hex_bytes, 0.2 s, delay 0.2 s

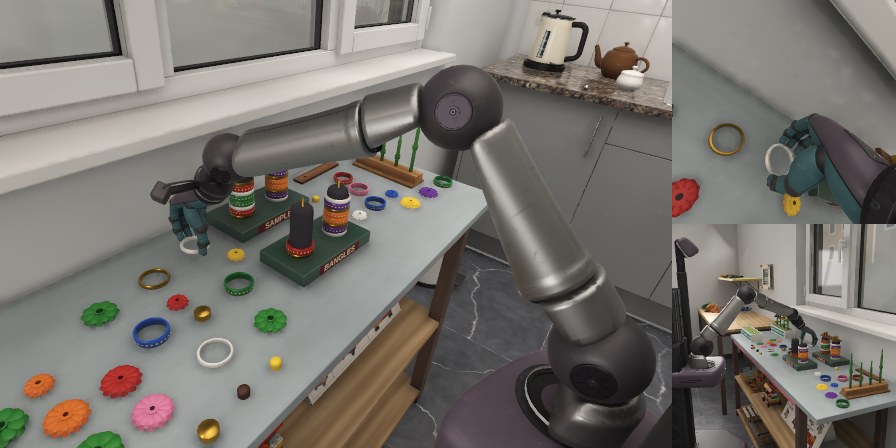R -238 486 685, 0 100 0, -74 0 68, 51, tips 15 12 125, 21 78 126, 4 79 126, -12 73 122, -28 75 109. Base. Camera 536, 4 53 85, 100 -8 0

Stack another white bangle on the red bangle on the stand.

6BB6C067E8008008009FD800800800800800800800800800800800800800800800800800800
